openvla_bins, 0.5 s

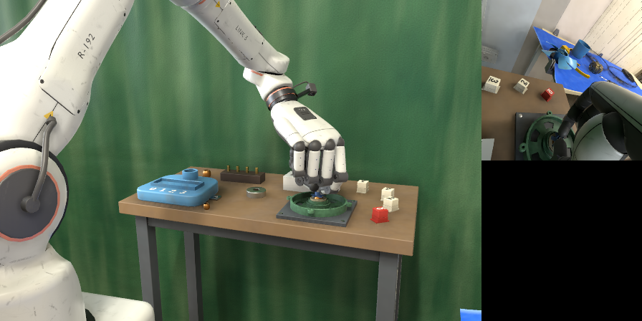R 157 69 867, 6 98 21, 53 15 -83, 0, tips 25 50 155, 26 78 157, 9 63 93, -14 60 83, -31 58 75. Camera 315, -3 -97 -24

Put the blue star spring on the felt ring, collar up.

128 129 128 128 128 128 1 128 124 130 127 132 130 128 128 128 128 128 128 128 128 128
